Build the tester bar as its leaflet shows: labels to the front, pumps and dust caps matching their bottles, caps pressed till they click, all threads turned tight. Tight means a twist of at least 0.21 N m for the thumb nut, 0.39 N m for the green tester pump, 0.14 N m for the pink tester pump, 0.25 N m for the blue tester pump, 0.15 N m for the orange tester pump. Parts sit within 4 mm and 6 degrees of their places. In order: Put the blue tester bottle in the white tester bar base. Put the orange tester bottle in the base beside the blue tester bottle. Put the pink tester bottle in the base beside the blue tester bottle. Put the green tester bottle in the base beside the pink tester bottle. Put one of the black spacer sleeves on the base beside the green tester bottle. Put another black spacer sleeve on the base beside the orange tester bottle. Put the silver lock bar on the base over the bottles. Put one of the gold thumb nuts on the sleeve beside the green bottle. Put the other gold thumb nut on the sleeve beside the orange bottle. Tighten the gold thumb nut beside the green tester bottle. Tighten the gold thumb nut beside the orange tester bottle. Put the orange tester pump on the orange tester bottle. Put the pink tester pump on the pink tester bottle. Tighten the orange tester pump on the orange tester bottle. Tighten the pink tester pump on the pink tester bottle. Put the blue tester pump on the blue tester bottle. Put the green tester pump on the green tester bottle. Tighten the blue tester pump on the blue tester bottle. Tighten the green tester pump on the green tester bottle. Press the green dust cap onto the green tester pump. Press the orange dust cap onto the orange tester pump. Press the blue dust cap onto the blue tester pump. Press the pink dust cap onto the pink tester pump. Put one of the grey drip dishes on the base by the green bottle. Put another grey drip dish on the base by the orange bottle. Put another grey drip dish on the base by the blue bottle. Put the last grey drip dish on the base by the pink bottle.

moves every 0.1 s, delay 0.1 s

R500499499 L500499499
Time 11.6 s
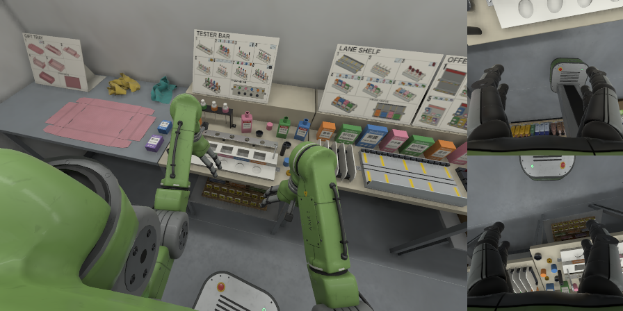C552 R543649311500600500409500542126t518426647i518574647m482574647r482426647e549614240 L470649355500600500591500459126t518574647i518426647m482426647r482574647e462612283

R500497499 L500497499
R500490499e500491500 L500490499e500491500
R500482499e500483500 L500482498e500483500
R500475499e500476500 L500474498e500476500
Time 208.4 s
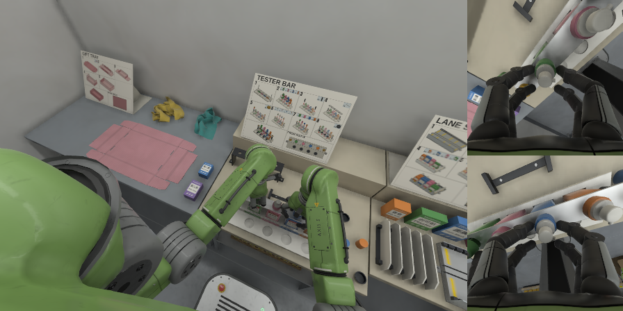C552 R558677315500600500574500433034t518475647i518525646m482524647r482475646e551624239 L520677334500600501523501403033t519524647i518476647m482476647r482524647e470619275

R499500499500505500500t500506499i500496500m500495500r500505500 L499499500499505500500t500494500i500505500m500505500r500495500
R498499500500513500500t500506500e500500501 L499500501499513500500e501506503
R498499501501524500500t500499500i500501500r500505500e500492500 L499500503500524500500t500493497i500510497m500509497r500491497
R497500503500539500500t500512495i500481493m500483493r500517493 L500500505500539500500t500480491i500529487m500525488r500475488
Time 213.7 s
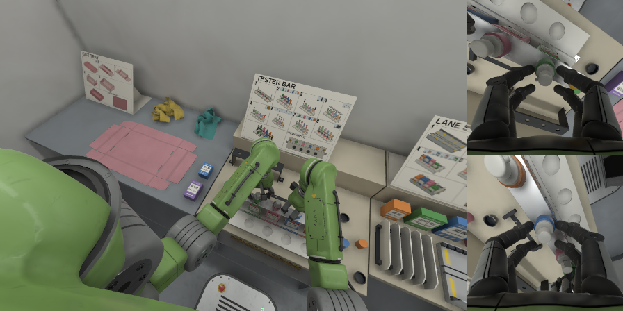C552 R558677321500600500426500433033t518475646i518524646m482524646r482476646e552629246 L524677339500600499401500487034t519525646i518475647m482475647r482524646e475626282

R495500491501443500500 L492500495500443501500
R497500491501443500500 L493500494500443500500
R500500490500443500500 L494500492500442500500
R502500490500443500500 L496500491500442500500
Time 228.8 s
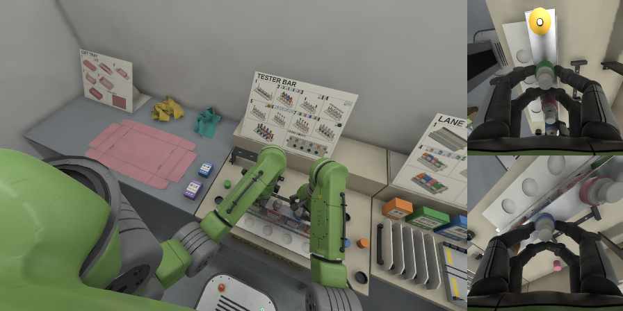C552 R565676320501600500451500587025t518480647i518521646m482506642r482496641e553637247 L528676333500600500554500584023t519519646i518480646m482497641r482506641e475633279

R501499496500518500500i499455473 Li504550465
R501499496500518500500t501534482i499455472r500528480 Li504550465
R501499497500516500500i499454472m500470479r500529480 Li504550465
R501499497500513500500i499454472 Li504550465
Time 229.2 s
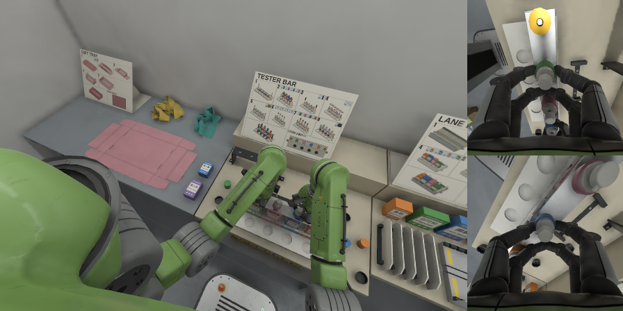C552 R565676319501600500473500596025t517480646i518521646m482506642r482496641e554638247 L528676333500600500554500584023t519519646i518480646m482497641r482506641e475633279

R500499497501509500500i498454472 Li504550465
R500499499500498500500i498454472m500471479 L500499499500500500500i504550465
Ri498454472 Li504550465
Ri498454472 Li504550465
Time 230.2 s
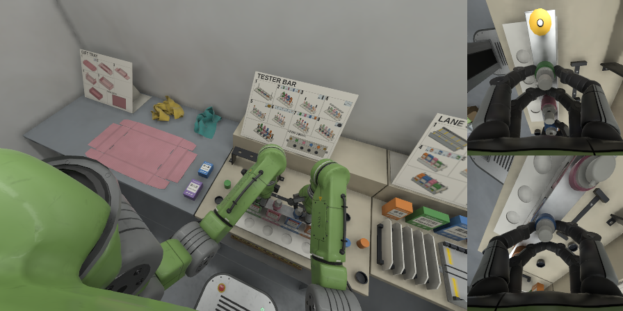C552 R565676319500600499481501598025t517480646i518521646m482506642r482496641e554638247 L528676333500600500553500585023t519519646i518480646m482497641r482506641e475633279

R500499497500510500500i497455472 Li505550465
Ri497455472 Li505550465
Ri497454472 Li505550465
Rt502534482i497454472m500471479 Li505550464
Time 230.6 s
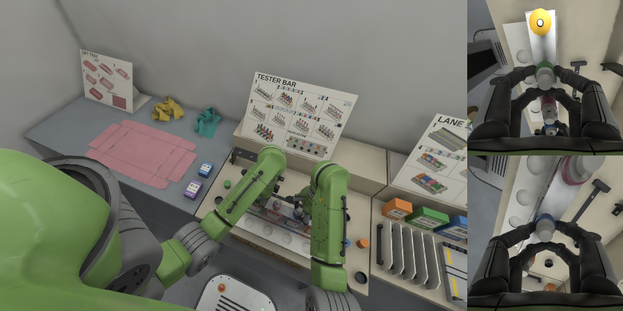C552 R565677318500600500494500600025t517480646i518521646m482506642r482496641e553638246 L528677333500600500553500585023t519519646i518480646m482497641r482506641e475633279

Ri497454472 Li505550464
Ri497454472 Li505550465
Ri497454472 Li505550465
Rt502533482i497454472 Li505550465
R499499498i496454472m500471480 Li505550465
Ri496454472 Li505550465
Ri496454472 Li505550465
Ri496454472m500471479 Li505550465
Rt501531485i498458476m500473482r500526483 Lt499466482i502547470m500529479r500470479
R500498498t501515494i498479492m500487493r500513493 Lt499484494i503524490m500514492r500485492
Rt500499500i500500501m500500501r500501500 L500498498t500501500i500500501m500501500r500499500
Ri500501500m500501500r500499500 Li500499500m500499500r500501500
Rt500498500m500501500r500499500 Lt500501500i500499500m500499500r500501500
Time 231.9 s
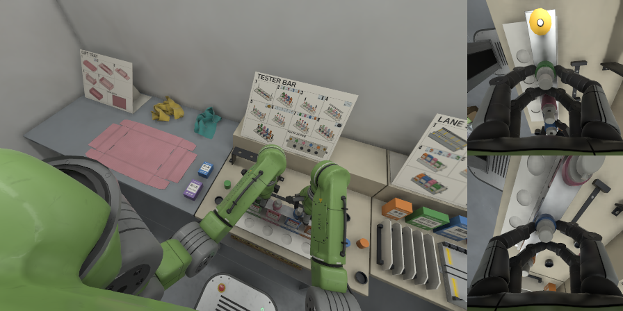C552 R565676318500600500494500600028t517479647i518523647m482507643r482495642e553638246 L528676333500600500553500585027t519521647i518479647m482495642r482507642e475633279

Rt500498499i500501499m500501499r500498499 Lt500501499i500499499m500499499r500501499
R500499499t500497500i500502500m500503500r500497500 Lt500502500i500497500m500497500r500503500
R500490499t501493500i500506500m500513502r500486503 L500490499t499506500i500494500m500486503r500512503
R500477499t501495500i500504500m500515503r500484504 L500478499t499507500i500495500m500484504r500514504
R503463498501499500500t501499500m500513503r500485504 L497465501t499504500i500498500m500485504r500513504
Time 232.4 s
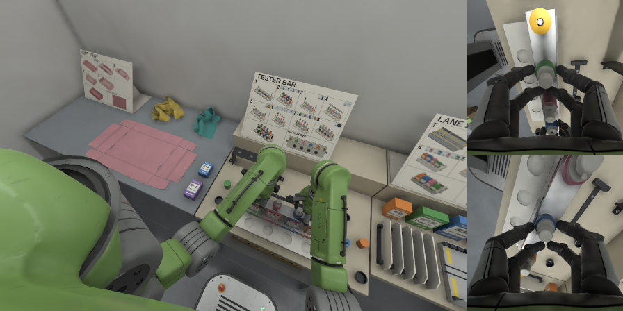C552 R565675318500600500495500600035t517475646i518526647m482512643r482490642e553637246 L528675333500600500554500584033t519525646i518475647m482490642r482511642e475632280

R507453496500497500500i500499500m500508502r500491502 L493455504500501500500t500499500m500491503r500508502
R520455491500492500500i500498500r500495501 L483463514500502500500t500497500m500495502r500505501
R539468484500484500500m500503501 L470488527500503500500m500497501
R554484480500479500500 L461513536500504501500
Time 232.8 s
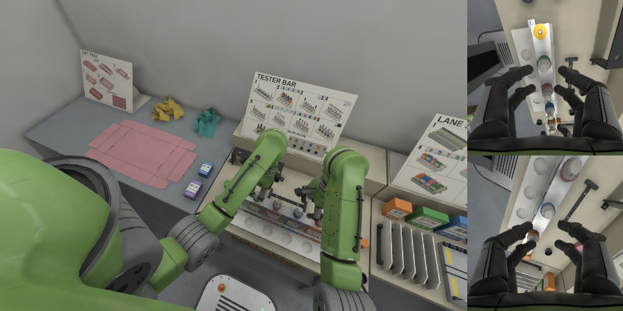C552 R569658316500600500489500599038t518474646i518528647m482525646r482475646e554624246 L525660336500600501555499584038t519527646i518473647m482475646r482524646e476624282

R559499479499477500500e511479489 L460527539500505501500
R560507478500476500500r500499500 L461534537500505501500
R560510477500476499500 L463538534501504500500
R560509476500476499500 L467543529501503500500
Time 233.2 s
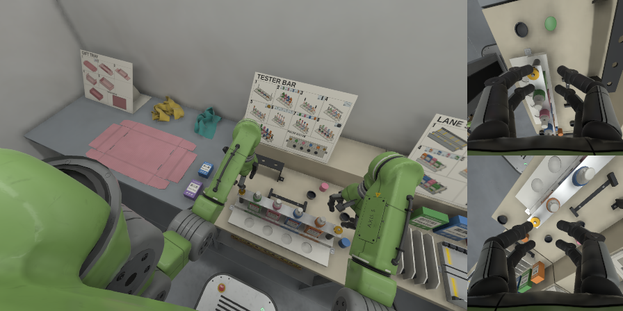C552 R592656307499600500458499591037t518474646i518527647m482526647r482474646e559616242 L509669351500600499560501580037t519526646i518473647m482474647r482526646e473630288

R560509477500476499500 L472547524502503500500
R560509477501476499500 L480547517
R558509478501477498500 L490540508502501500500
R550507481500481498500 L496528503
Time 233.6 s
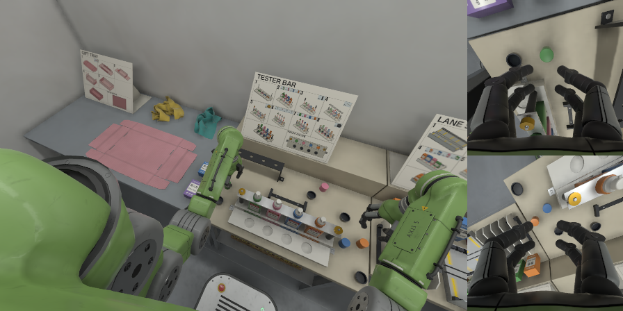C552 R617661297498600500430499571037t518474646i518527647m482526647r482474646e567615242 L498688362500600499563501577037t519526646i518473647m482474647r482526646e470638291

R537506486500486498500 L499515500
R522503491500491498500 L500505499
hold
R501498499500499499500
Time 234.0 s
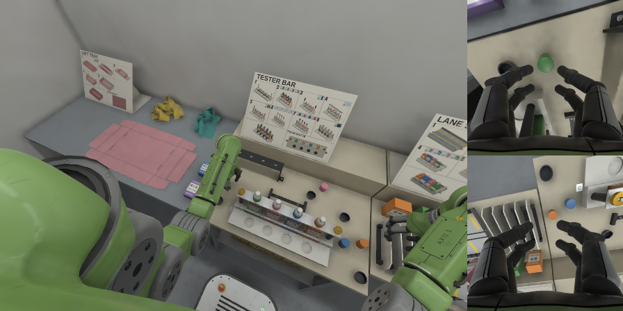C552 R633664291499600500416499555037t518474646i518527647m482526647r482474646e574614243 L497696363500600500563500577037t519526646i518473647m482474647r482526646e469639291

hold
hold
Re499497499 Le500486501
hold
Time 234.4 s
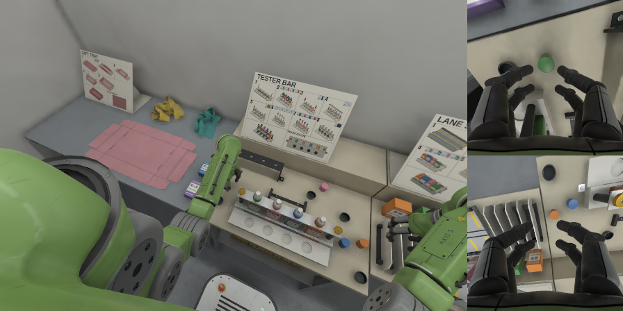C552 R634663291500600500416500554037t518474646i518527647m482526647r482474646e575614243 L497696363500600500563500577037t519526646i518473647m482474647r482526646e470639290

hold
L500507499500501500500
L500515500
L500520500500501500500
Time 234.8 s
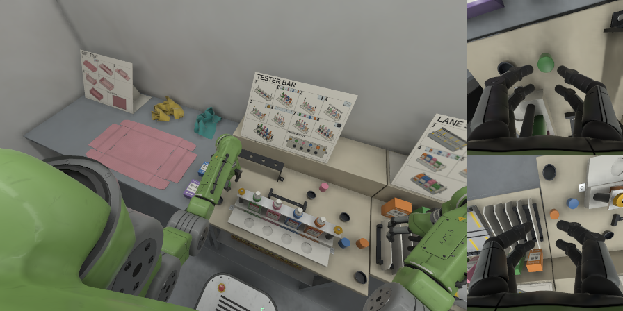C552 R634663291500600500416500554037t518474646i518527647m482526647r482474646e574613244 L497697363500600500564500577037t519526646i518473647m482474647r482526646e469636291

L500519500
L500514499
L499506499
L499501499
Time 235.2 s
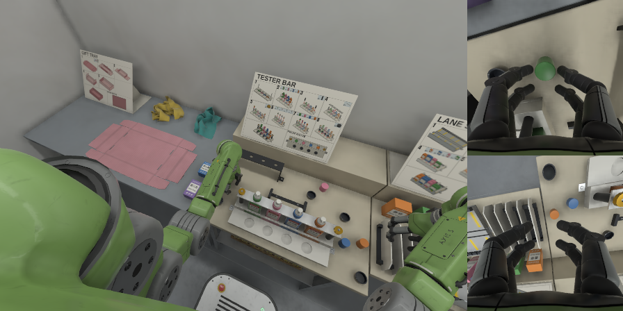C552 R634663291500600500416500554037t518474646i518527647m482526647r482474646e574613243 L497705363500600500565500576037t519526646i518473647m482474647r482526646e470637291

hold
hold
hold
Lt500495500i500506500m500506500r500495500
L500499499t500489500i500512500m500512500r500490500
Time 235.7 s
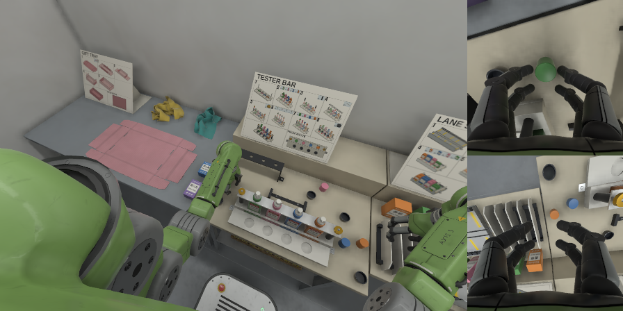C552 R634663291500600500416500554037t518474646i518527647m482526647r482474646e574613243 L497705363500600500565500576037t519526646i518473647m482474647r482526646e470638291

Lt500489500i500512500r500489500
Lt500498499i500505498m500504498r500497499
Lt500496497i500511495m500504497r500496498
Lt500495497m500503497r500497498
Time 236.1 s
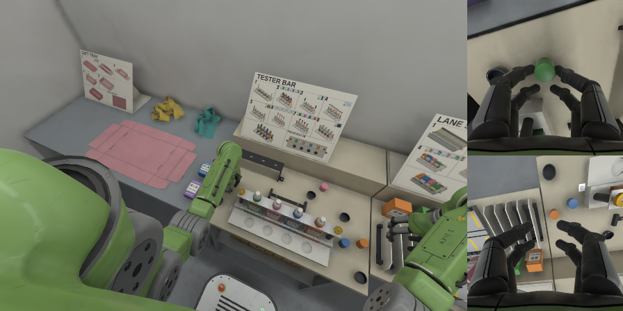C552 R634663291500600500416500554037t518474646i518527647m482526647r482474646e574613243 L497705363500600500565500576028t519521648i518477648m482484646r482516646e470638291

R496505501500505500500 L499494499t500490497i500513496m500507498r500493498
R490516505500514500500 L499483499i500511497m500505499
R482529510500524500500 L500468499
R476539514501533500500 L500454499
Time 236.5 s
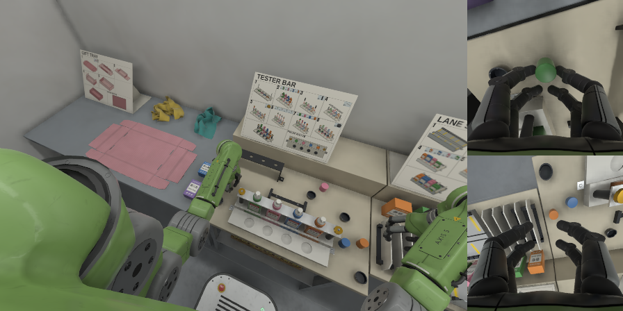C552 R632666292500600500421500561037t518474646i518527647m482526647r482474646e573616243 L497702362500600500565500576027t519522647i518478647m482490643r482511644e469637290

R475543514501538500500 L503445496
R478541513500540500500 L510444489
R488534508500541500500 L518449481
R499525502501541499500 L527456473
